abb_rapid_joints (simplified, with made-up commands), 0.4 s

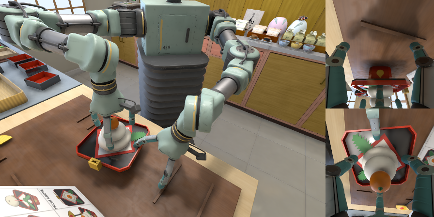R joints 102 56 -103 113 -117 102 -89, 450 -292 135, 0 0 -100, 39 -92 0, 110, tips 0 -63 147, 55 31 147, -55 32 147. L joints 84 -9 -95 46 -97 89 24, 531 -161 61, -20 -32 -93, 98 -7 -18, 142, tips 0 82 147, 71 -41 147, -71 -41 146. Torso joints 331. Base. Camera 825 -236 515, -75 20 -63, 22 97 5
T_ROB_R: MoveAbsJ [102.2,56.1,-102.9,113.3,-117.0,102.0,-88.6], v10, fine, tool0;
T_ROB_R: g_MoveTo 110.3;
T_ROB_R: Set_thumb [0.0,-63.2,146.7];
T_ROB_R: Set_index [54.7,31.3,147.1];
T_ROB_R: Set_middle [-54.5,31.9,147.0];
T_ROB_L: MoveAbsJ [84.2,-9.2,-94.7,46.5,-97.1,88.8,23.6], v10, fine, tool0;
T_ROB_L: g_MoveTo 142.1;
T_ROB_L: Set_thumb [0.0,81.9,146.6];
T_ROB_L: Set_index [71.1,-41.0,146.5];
T_ROB_L: Set_middle [-71.3,-40.9,146.2];
Set_torso [330.7];
Set_base [0.0,0.0,0.0];

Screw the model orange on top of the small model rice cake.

T_ROB_R: MoveAbsJ [104.1,56.0,-103.3,113.4,-116.4,102.9,-93.7], v20, fine, tool0;
T_ROB_R: g_MoveTo 102.3;
T_ROB_R: Set_thumb [0.0,-57.2,146.8];
T_ROB_R: Set_index [51.7,29.3,147.0];
T_ROB_R: Set_middle [-51.5,29.9,147.0];
T_ROB_L: Set_thumb [0.0,82.0,146.6];
T_ROB_L: Set_middle [-71.1,-40.9,146.3];
